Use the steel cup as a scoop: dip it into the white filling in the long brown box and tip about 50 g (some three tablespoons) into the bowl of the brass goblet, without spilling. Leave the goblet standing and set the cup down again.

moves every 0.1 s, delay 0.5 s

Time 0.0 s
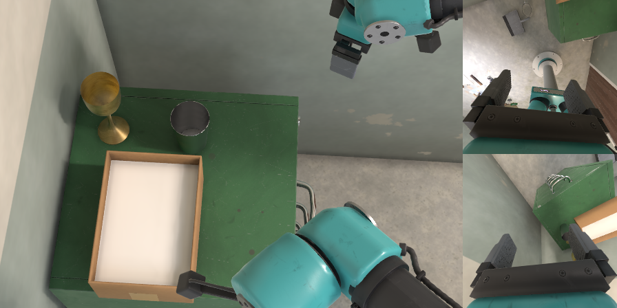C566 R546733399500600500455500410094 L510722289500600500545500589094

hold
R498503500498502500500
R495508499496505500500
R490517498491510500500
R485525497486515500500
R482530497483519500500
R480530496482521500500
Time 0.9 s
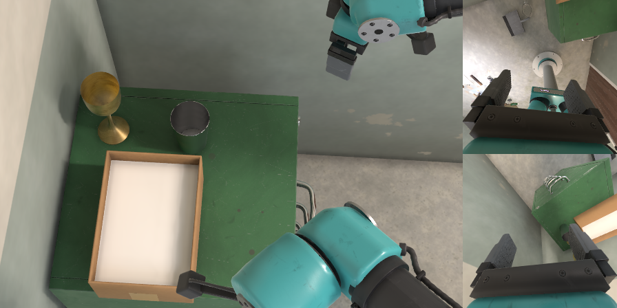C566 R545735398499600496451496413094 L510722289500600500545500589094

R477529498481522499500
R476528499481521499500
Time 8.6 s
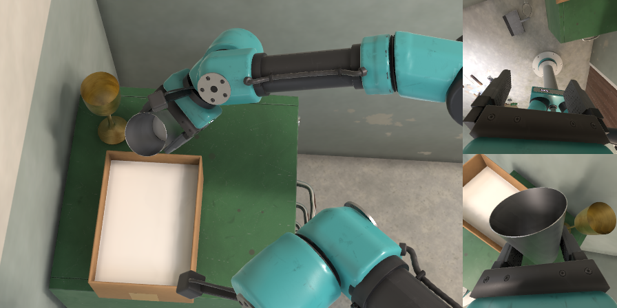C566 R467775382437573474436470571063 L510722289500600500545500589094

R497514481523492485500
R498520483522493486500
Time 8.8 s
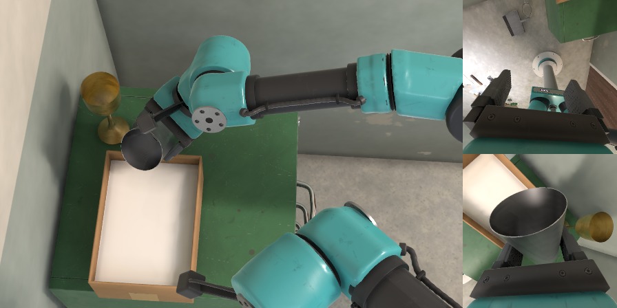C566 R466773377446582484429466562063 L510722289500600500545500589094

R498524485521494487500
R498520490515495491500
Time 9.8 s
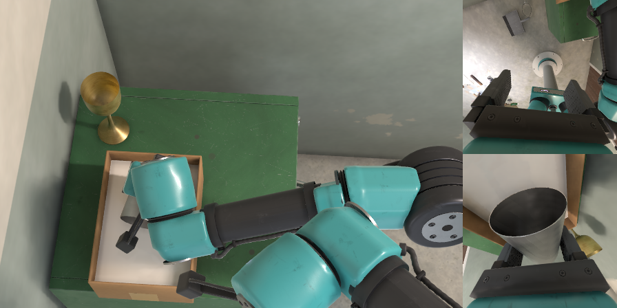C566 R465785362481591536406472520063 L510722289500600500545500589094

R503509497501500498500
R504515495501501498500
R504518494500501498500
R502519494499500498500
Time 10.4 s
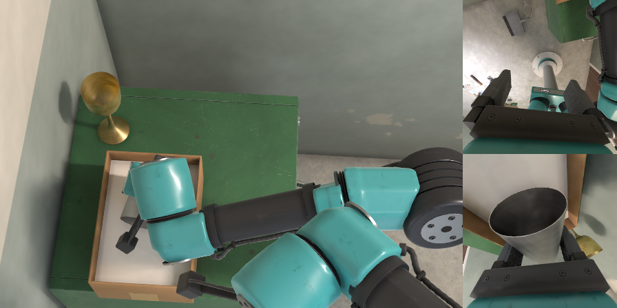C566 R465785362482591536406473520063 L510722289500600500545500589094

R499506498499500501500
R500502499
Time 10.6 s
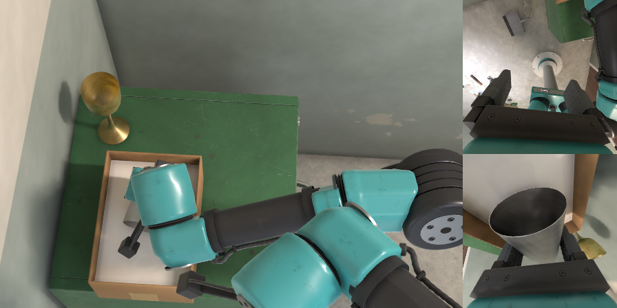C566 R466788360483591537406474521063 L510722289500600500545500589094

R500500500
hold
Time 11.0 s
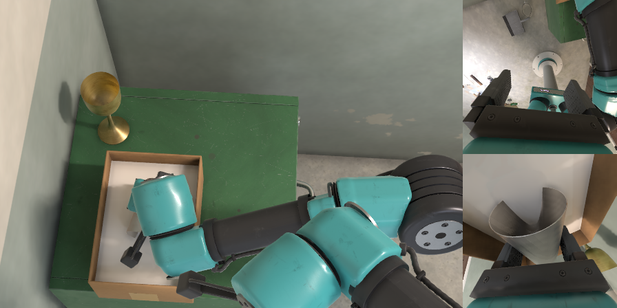C566 R466795358485592535405476522063 L510722289500600500545500589094

hold
hold
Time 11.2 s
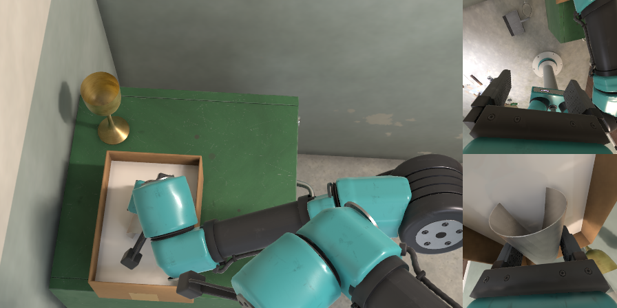C566 R466796358484592535405476522063 L510722289500600500545500589094

R500502498498500500500
R499505497496500501500
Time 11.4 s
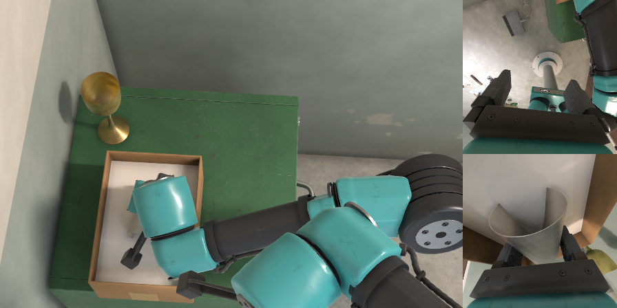C566 R466796358484592535405476522063 L510722289500600500545500589094

R498508494493500502500
R498509491490501503500
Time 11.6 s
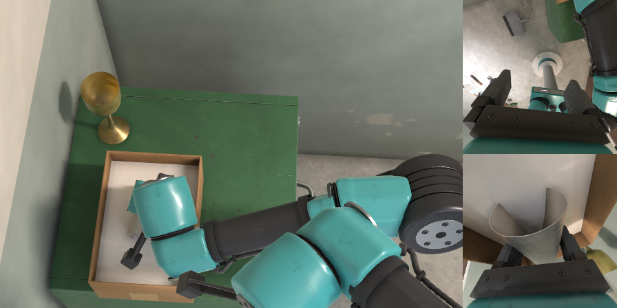C566 R466796358484592535405476521063 L510722289500600500545500589094

R497507489487501503500
R497504490486500504500
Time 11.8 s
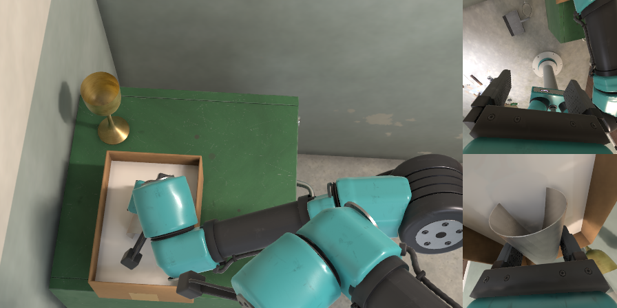C566 R466796358484592535405476521063 L510722289500600500545500589094

R498501492485500504500
R499499495485500504500
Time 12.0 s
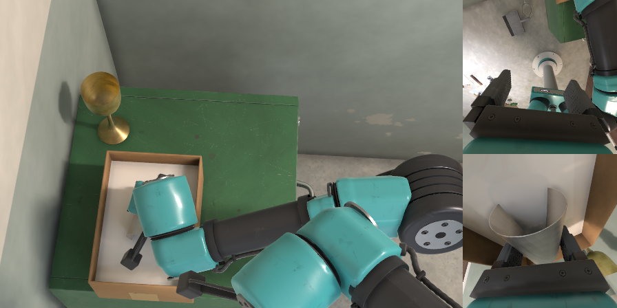C566 R466797357484593532406476522063 L510722289500600500545500589094

R499498497485500504500
R500497498484500504500
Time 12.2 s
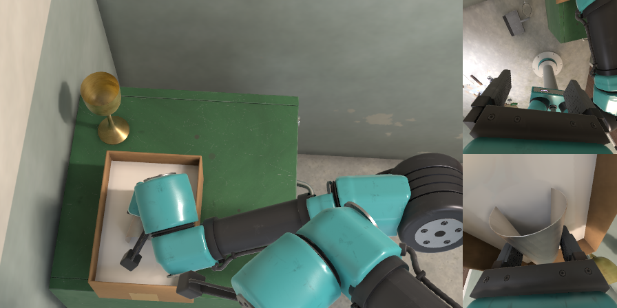C566 R465799356482595526406476524063 L510722289500600500545500589094

R500494498483500504500
R500491499483500505500
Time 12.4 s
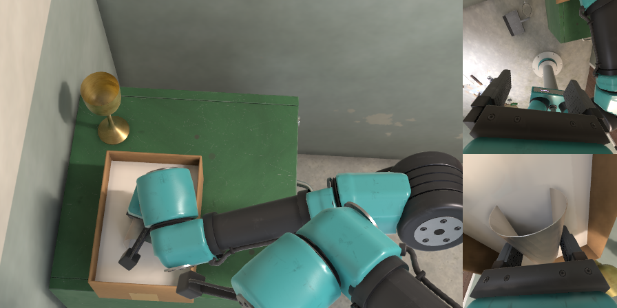C566 R465800353480597516407476527063 L510722289500600500545500589094

R500487499481500505500
R500482500480500505500
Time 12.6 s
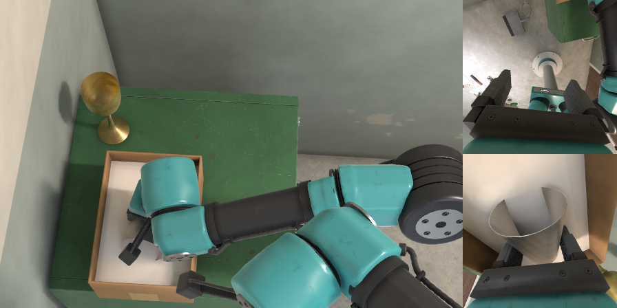C566 R464800352477597505407477530063 L510722289500600500545500589094

R500476501479500506500
R500473502480500506500
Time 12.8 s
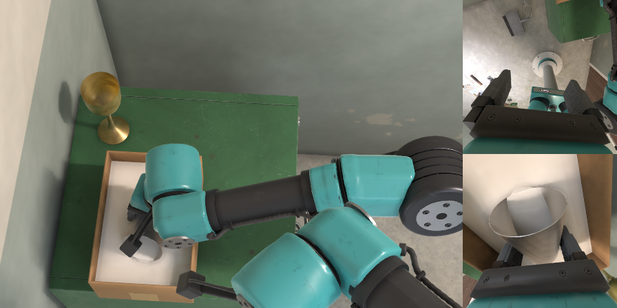C566 R464800352474596494408478532063 L510722289500600500545500589094

R500476501485499504500
R501483501490499502500
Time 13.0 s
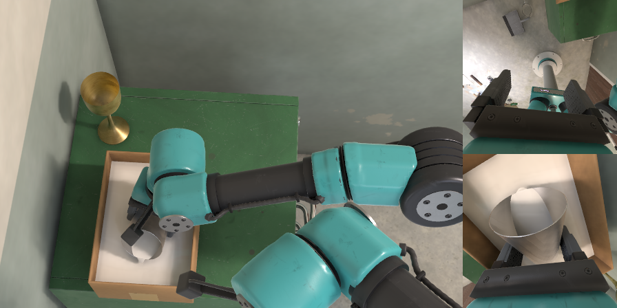C566 R464798351471594482409479535063 L510722289500600500545500589094

R501490501495500501500
R500496501498500501500
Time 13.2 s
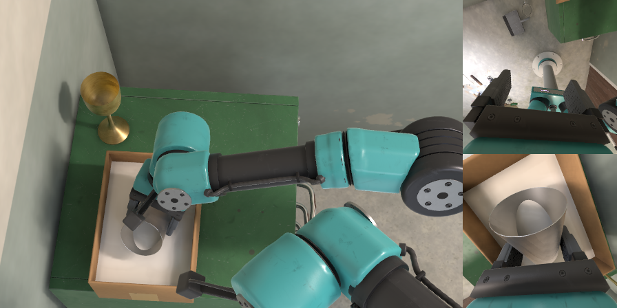C566 R464795351468589468410481538063 L510722289500600500545500589094

hold
hold
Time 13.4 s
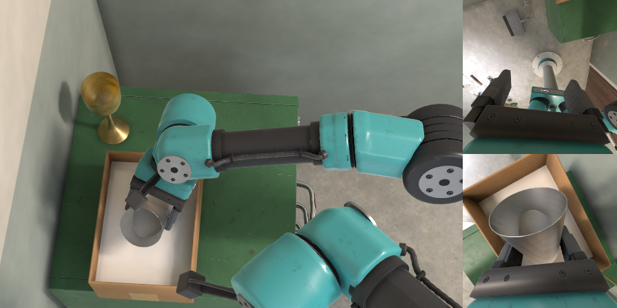C566 R464789351464582455410483541063 L510722289500600500545500589094

R500494501498503500500
R500487501494506500500
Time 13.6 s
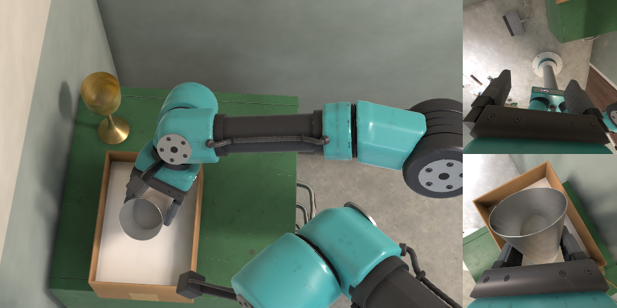C566 R464785351463578449410485542063 L510722289500600500545500589094

R498479503490510500500
R496475505486514500500
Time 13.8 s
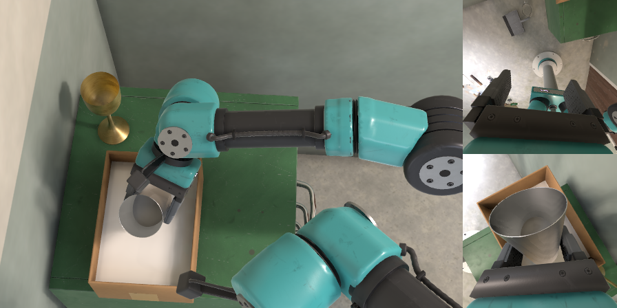C566 R464784351463576448411485542063 L510722289500600500545500589094

R493475510484516501500
R490481514483517501500
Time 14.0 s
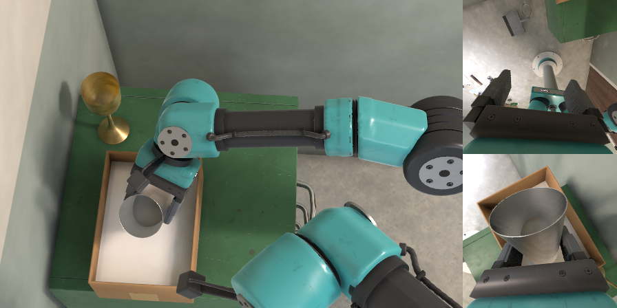C566 R464784351463576447410485542063 L510722289500600500545500589094

R487487519483518501500
R486491522483518501500
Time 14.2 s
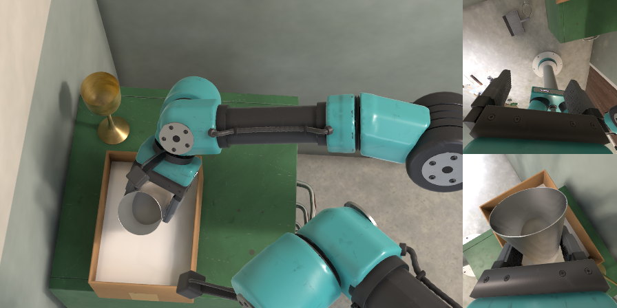C566 R464782352460574446412487546063 L510722289500600500545500589094

R485493523483517501500
R484493524483517501500
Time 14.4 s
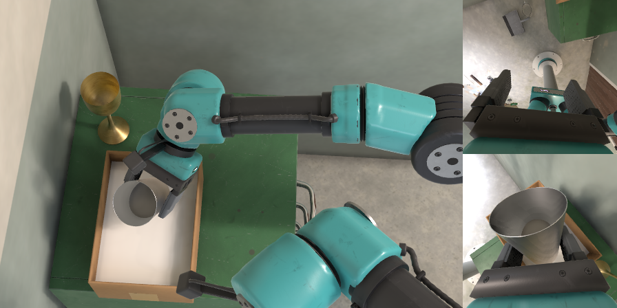C566 R463776353455569443418492556063 L510722289500600500545500589094

R483494525483518501500
R483494525483518502500
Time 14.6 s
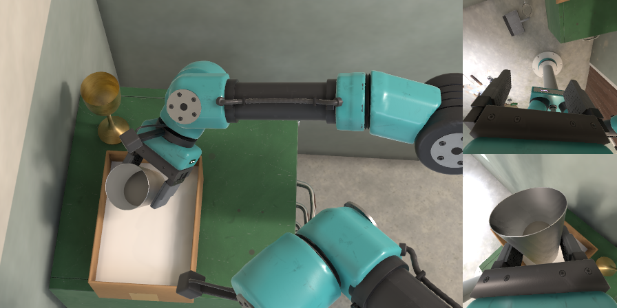C566 R461772355447561441426500567063 L510722289500600500545500589094

R484494524483518502500
R484493524483518501500
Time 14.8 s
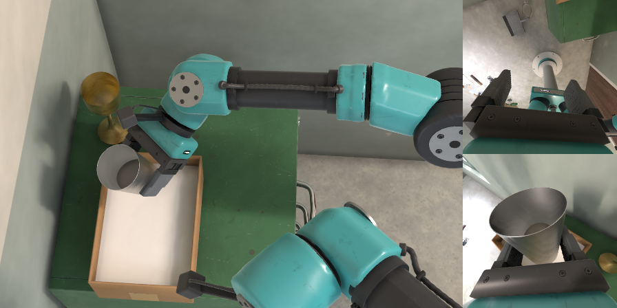C566 R458770360439553442436509576063 L510722289500600500545500589094

R485494521483518501500
R487496517483517501500
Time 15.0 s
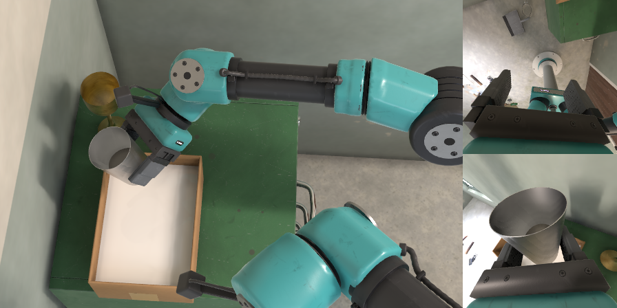C566 R454769365431546444446519582063 L510722289500600500545500589094

R491495513484517501500
R493496509485516501500
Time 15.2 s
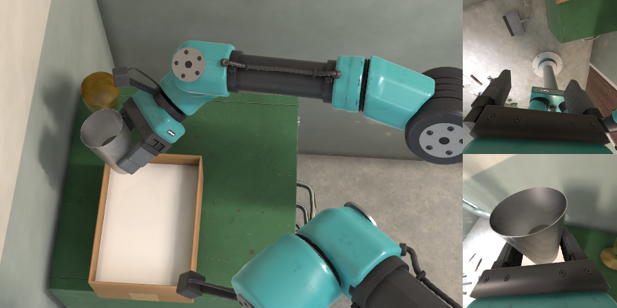C566 R450768371424538448457530585063 L510722289500600500545500589094

R496497504489512501500
R498499501492508500500
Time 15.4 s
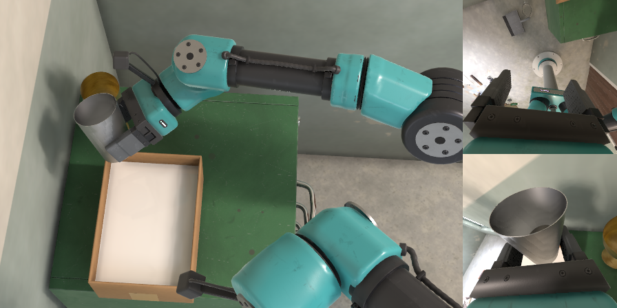C566 R447766376417531454468541586063 L510722289500600500545500589094

hold
hold
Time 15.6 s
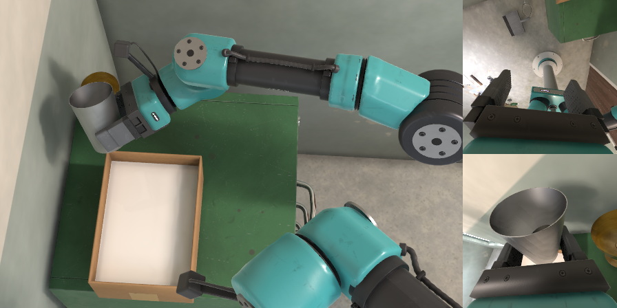C566 R444765380411526462479552583063 L510722289500600500545500589094

hold
hold
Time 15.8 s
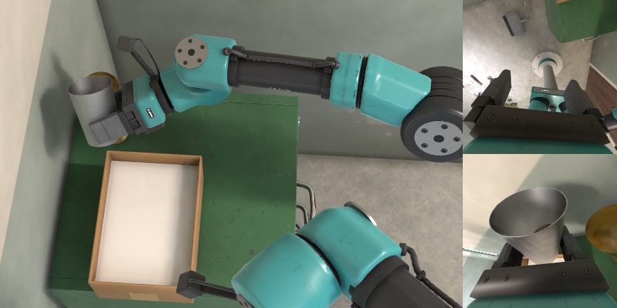C566 R442764382407521470489561578063 L510722289500600500545500589094

hold
R499502500497501500500
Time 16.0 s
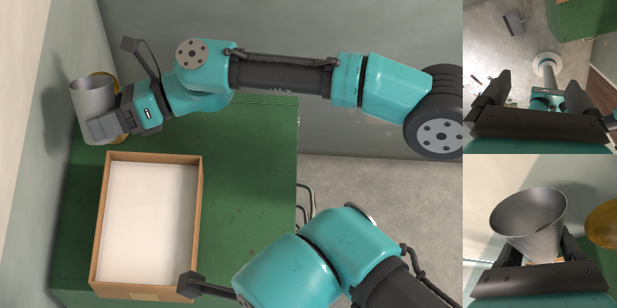C566 R442764382405519475494566575063 L510722289500600500545500589094

R499505499493501501500
R498509498487501501500
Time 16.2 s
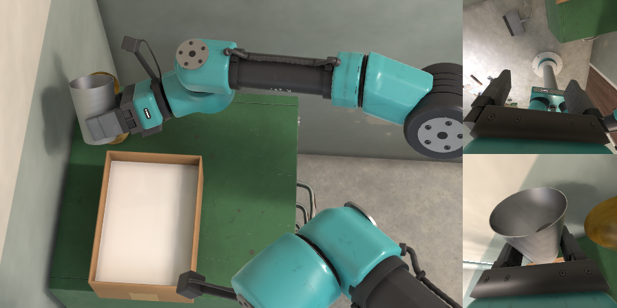C566 R442764382405519475494567574063 L510722289500600500545500589094

R498510498482502501500
R498510499481502501500
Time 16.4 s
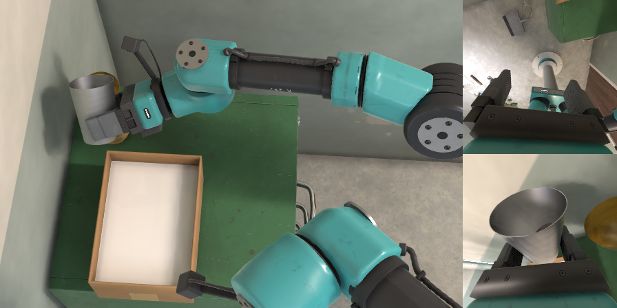C566 R442764382405519475494567574063 L510722289500600500545500589094

R498506501482502502500
R498502501486502502500
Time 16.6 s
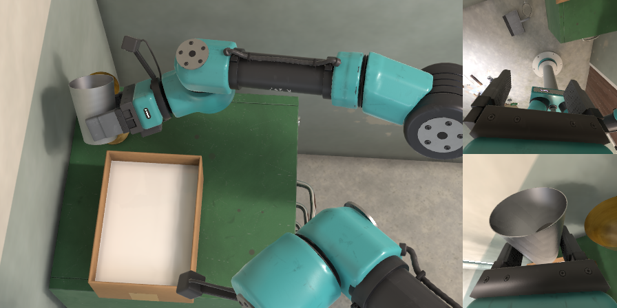C566 R442764382405519476495568573063 L510722289500600500545500589094

R499500500490502501500
R499498501492501501500
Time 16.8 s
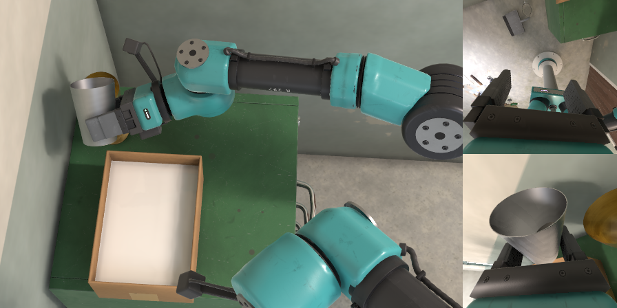C566 R441766382405516475495574567063 L510722289500600500545500589094

R499497501493501501500
R499497501493501501500
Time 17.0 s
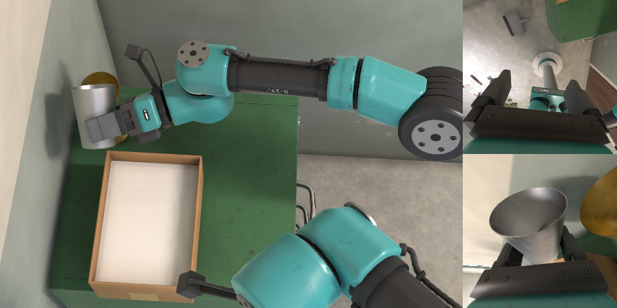C566 R441768381404512474496583555063 L510722289500600500545500589094

R499496501493501501500
R499497502494501500500
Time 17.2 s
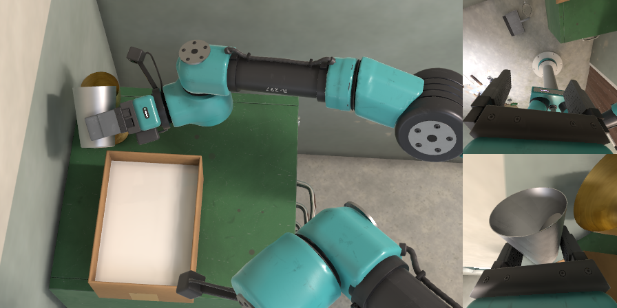C566 R440769381404508475496589546063 L510722289500600500545500589094

R499496502494501501500
R499496502494501501500
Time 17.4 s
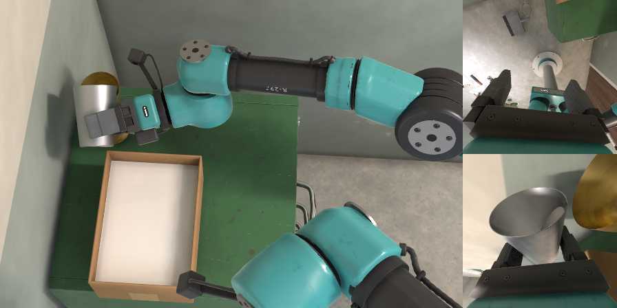C566 R440769382403506475496591540063 L510722289500600500545500589094

R499497501494501501500
R500497501495501501500
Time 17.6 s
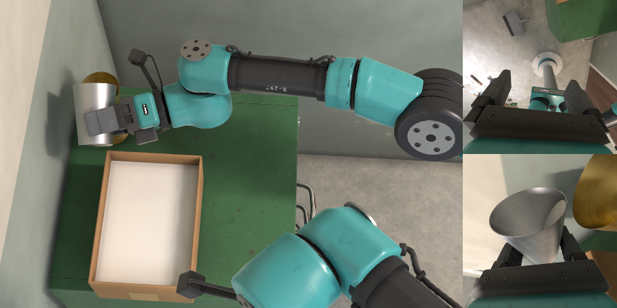C566 R440768382403504476495593535063 L510722289500600500545500589094

R500499501
R500499501499500500500
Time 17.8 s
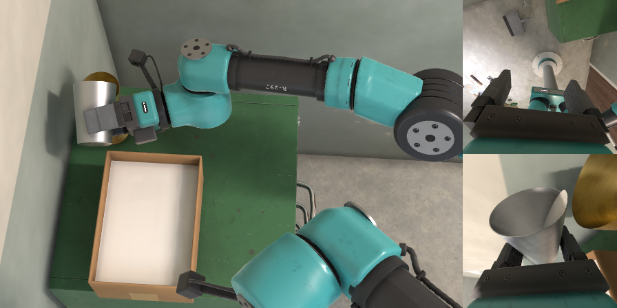C566 R440767382403503476496595531063 L510722289500600500545500589094

hold
hold
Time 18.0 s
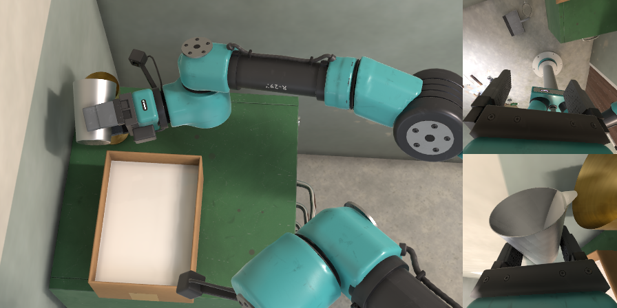C566 R440767383403501477495596526063 L510722289500600500545500589094

hold
hold
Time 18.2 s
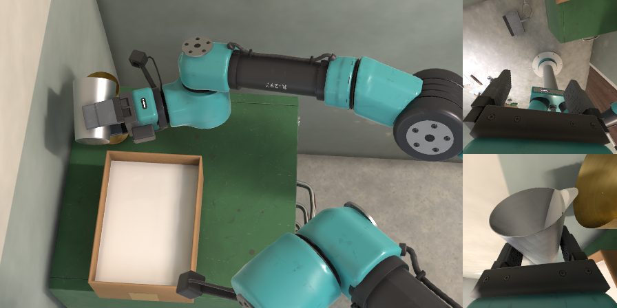C566 R440766383403500478495597522063 L510722289500600500545500589094

hold
hold
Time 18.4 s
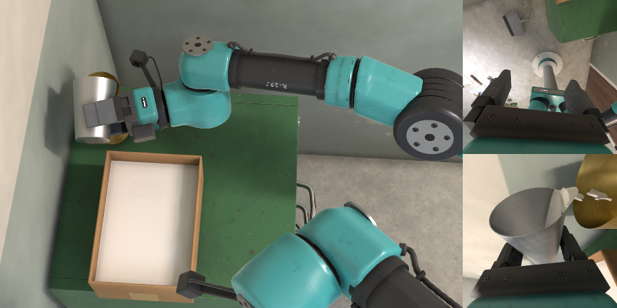C566 R440766383403500478495598521063 L510722289500600500545500589094

hold
hold
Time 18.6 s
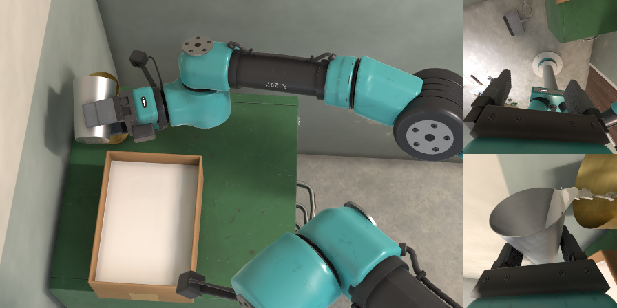C566 R440766383403500478495598521063 L510722289500600500545500589094

R500498500498500500500
R499497501496500500500
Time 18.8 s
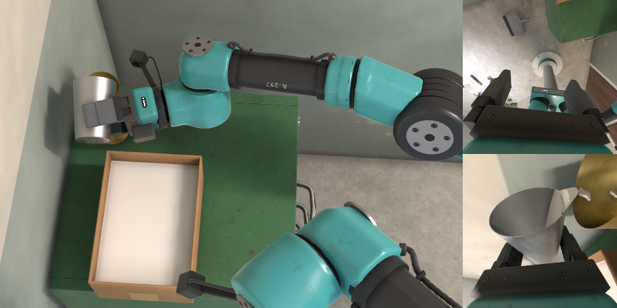C566 R440766383403500478495598521063 L510722289500600500545500589094

R499496501495501501500
R499496502494501501500
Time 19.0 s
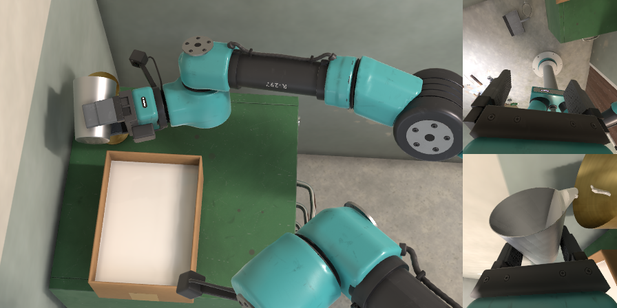C566 R440766383403500478495598521063 L510722289500600500545500589094

R499495503493501501500
R499494504491502501500
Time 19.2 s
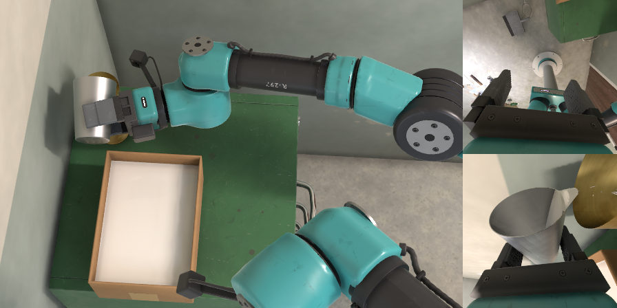C566 R440766383403500478495598521063 L510722289500600500545500589094

R499492506488503502500
R499489509484503503500
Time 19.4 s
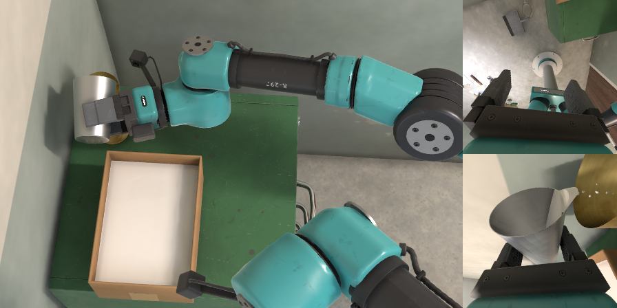C566 R439765383403499478495598518063 L510722289500600500545500589094

R499488511481504504500
R499487511480504505500
